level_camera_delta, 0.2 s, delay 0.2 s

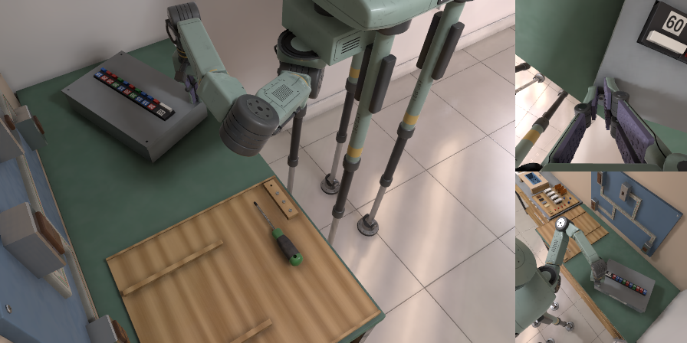R -181 828 893, 0 100 0, -96 0 30, 8. Base. Camera 923, -1 80 60, 100 1 0

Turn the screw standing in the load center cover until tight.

R496500504500600500492
